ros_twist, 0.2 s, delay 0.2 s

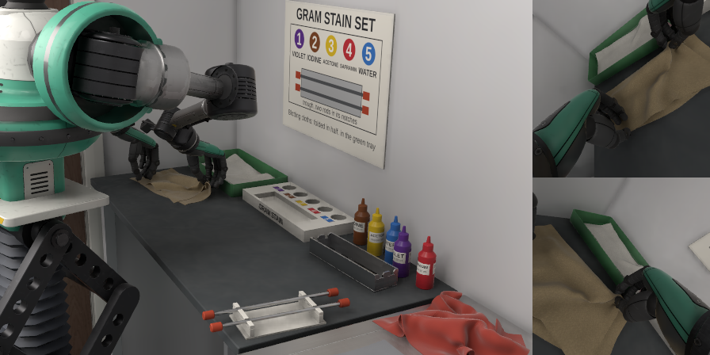R 521 121 878, 14 -2 -99, 99 10 14, 0, tips 18 49 120, 24 60 125, 4 53 124, -12 52 122, -27 54 109. L 465 302 872, -5 0 -100, -99 14 4, 12, tips 15 -33 125, 21 -60 125, 4 -61 125, -13 -61 122, -28 -63 109. Base. Camera -574 -1107 1422, 70 65 -31, 69 -73 1

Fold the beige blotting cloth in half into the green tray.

right_twist: {linear: {x: 0.000, y: 0.000, z: 0.000}, angular: {x: 0.00, y: 0.00, z: 0.00}}
right_gripper: {position: 0.000}
right_thumb: {thumb_x: 0.000, thumb_y: 0.000, thumb_z: 0.000}
right_index: {index_x: 0.000, index_y: 0.000, index_z: 0.000}
right_middle: {middle_x: 0.000, middle_y: 0.000, middle_z: 0.000}
right_ring: {ring_x: 0.000, ring_y: 0.000, ring_z: 0.000}
right_little: {little_x: 0.000, little_y: 0.000, little_z: 0.000}
left_twist: {linear: {x: 0.082, y: -0.003, z: 0.050}, angular: {x: -0.02, y: -0.07, z: -0.03}}
left_gripper: {position: 0.026}
left_thumb: {thumb_x: -0.001, thumb_y: 0.018, thumb_z: 0.001}
left_index: {index_x: 0.000, index_y: -0.014, index_z: 0.000}
left_middle: {middle_x: 0.000, middle_y: -0.014, middle_z: 0.000}
left_ring: {ring_x: 0.000, ring_y: -0.014, ring_z: 0.000}
left_little: {little_x: 0.000, little_y: -0.017, little_z: 0.000}
cmd_vel: {linear: {x: 0.000, y: 0.000}, angular: {z: 0.00}}
